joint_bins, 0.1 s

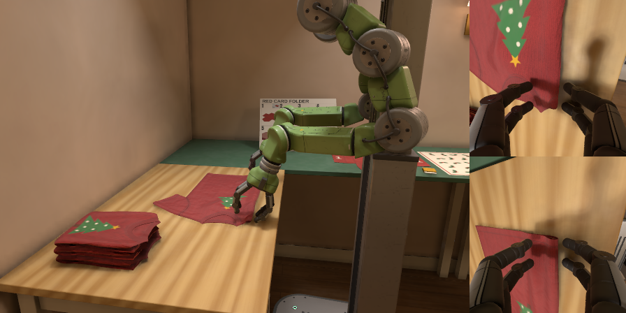R joints 3 -54 31 108 162 75 -30, 313 -195 29, 38 3 -92, -92 -9 -39, 47, tips 19 -31 146, 18 32 146, -18 32 146, -18 -32 146. L joints -22 -52 20 117 11 -77 52, 276 166 27, 38 3 -92, -92 -10 -38, 48, tips 18 32 146, 18 -32 146, -18 -32 146, -18 32 147. Torso joints 780. Base. Camera 58 1087 467, 26 -93 -27, -96 -27 -1

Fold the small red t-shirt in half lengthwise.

129 128 129 128 128 130 126 94 128 128 128 128 128 128 128 128 128 128 128 128 128 128 129 128 129 125 129 70 128 128 128 128 127 128 128 127 128 128 129 128 128 128 128 128
